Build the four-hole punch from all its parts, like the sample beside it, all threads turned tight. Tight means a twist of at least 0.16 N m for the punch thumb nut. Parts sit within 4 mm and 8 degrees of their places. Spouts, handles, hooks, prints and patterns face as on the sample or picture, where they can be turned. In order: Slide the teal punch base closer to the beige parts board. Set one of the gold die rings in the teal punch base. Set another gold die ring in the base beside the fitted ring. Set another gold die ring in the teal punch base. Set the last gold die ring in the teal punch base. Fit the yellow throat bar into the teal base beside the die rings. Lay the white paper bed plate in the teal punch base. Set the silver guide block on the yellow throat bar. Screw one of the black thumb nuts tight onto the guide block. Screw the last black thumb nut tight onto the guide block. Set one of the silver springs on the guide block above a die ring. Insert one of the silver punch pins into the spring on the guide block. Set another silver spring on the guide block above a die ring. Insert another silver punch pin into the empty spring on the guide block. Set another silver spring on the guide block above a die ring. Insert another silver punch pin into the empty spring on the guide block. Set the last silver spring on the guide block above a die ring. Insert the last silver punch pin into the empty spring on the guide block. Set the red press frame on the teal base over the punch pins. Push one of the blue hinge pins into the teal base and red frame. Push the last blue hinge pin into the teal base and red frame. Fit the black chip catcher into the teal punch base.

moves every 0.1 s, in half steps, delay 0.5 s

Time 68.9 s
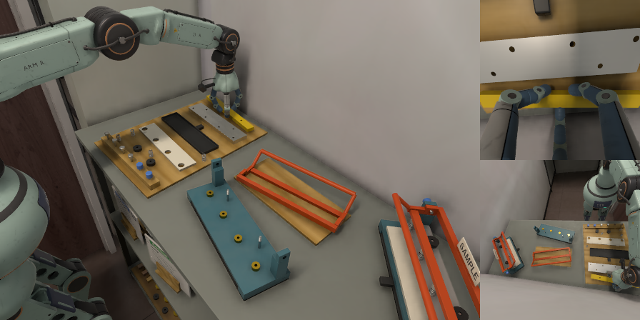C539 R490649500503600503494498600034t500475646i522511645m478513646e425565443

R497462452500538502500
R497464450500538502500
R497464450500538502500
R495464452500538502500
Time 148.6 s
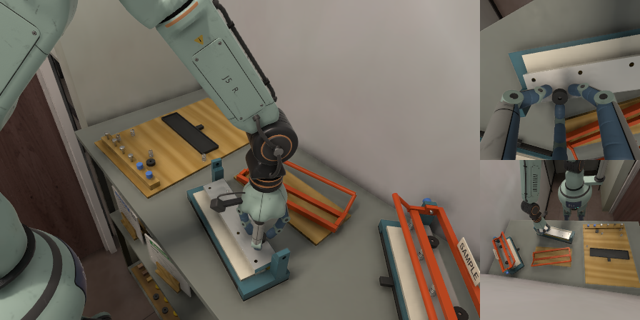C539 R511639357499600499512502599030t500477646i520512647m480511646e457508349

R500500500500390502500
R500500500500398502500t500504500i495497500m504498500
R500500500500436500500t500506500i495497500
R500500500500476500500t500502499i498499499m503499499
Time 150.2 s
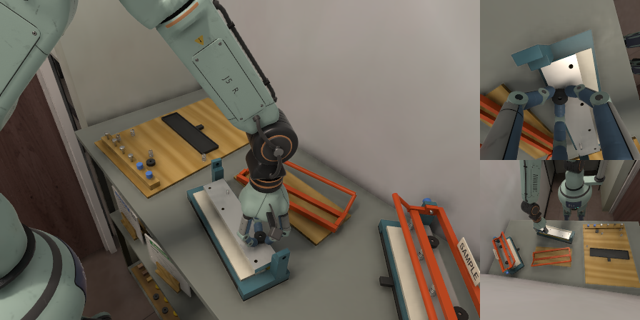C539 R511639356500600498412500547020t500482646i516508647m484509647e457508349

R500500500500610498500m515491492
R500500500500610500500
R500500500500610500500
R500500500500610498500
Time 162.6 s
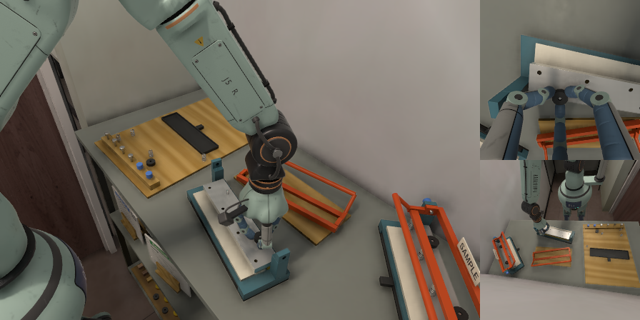C539 R511640356500600499486501599021t500482646i515509646m482510646e457508349

R500498500500586500500
R500500502500554500500m523488486
R500498500500518500500
R500498500
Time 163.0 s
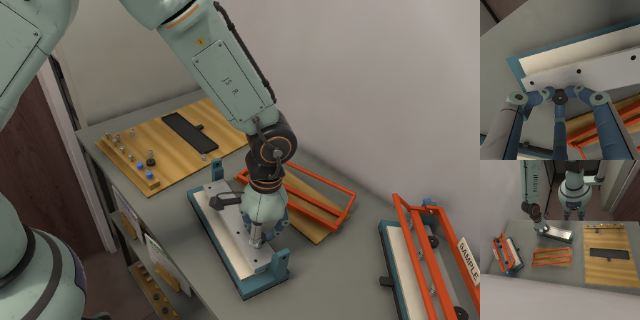C539 R511640357500600499540501592019t500483646i515508646m483509646e457509349

hold
hold
hold
hold
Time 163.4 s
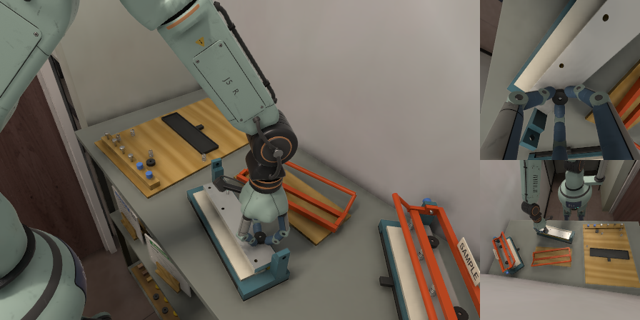C539 R511640357499600499579501561019t500483646i515508646m483509646e457509349

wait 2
R500498502500536498500
R500498502500574498500
R500498502500586498500
R500498502500580498500
R500498502500550500500
hold
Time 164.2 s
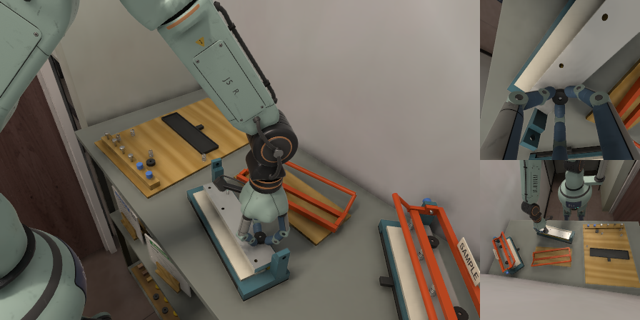C539 R511640357499600499581501559019t500483646i515508646m484509646e457509349

R500498500500502500500
hold
R500498502500506500500i477485484
R500498502500536498500
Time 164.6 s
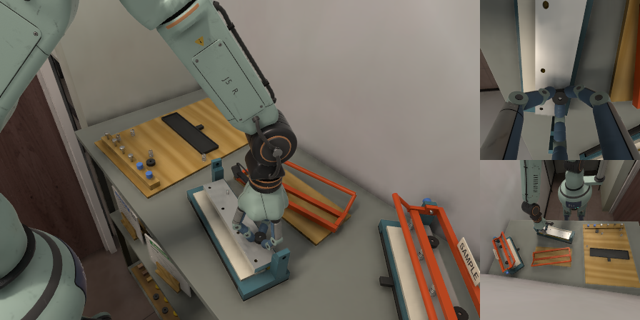C539 R511640357500600499600500503019t500483646i515508646m483509646e457509349

R500498502500568498500
R500498502500584498500
R502498502500580500500
R502498502500552500500
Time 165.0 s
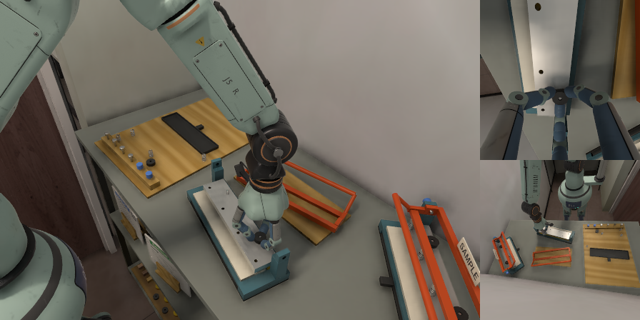C539 R511640357499600499600501499019t500483646i515508646m483509646e457509349

hold
hold
R500498500
R500498500500506500500
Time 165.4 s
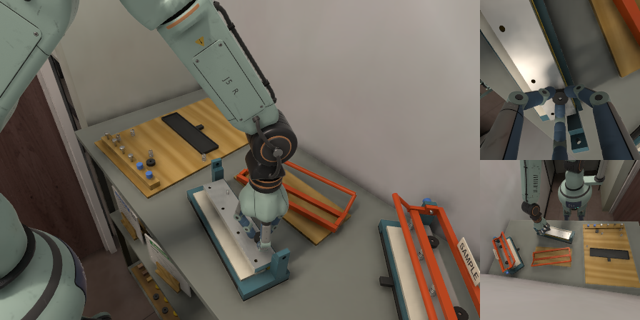C539 R511640357500600499587500451019t500483646i515508646m484509646e457509349

R500498502500536498500
R502498502500570498500
R502498500500584498500
R502498500500580500500
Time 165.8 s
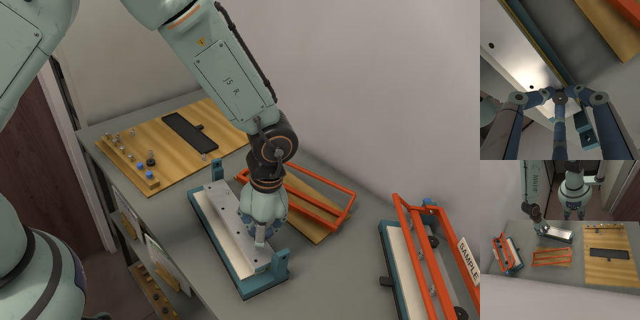C539 R511640357499600499579500438019t500483646i515508646m484509646e457509349

R502498500500550500500
R502498500500518500500t501519489
hold
Rt501519489m520484486
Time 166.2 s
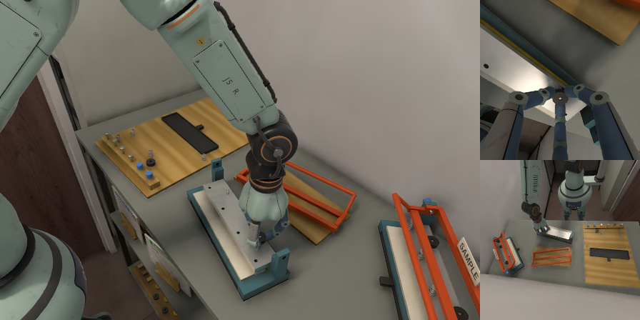C539 R511640357500600499552499415019t500483646i515507646m484510646e457509349

R500498500498504498500t501518490i475488484
R502498500498534498500t501518490
R502498500500568500500t501516492i478490487m517485489
R502496498500584500500t501512494i482494490m512486492
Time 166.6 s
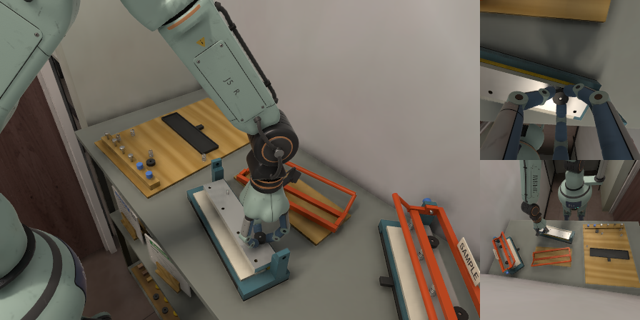C539 R511640357499600499523499403019t500483646i516506646m485512646e457509349

R500498498500582498500t501513494
R500498500500550498500t501513493
R500498500500516500500t502513493i481495490m512485491
Rt502515492i478494488m514483490
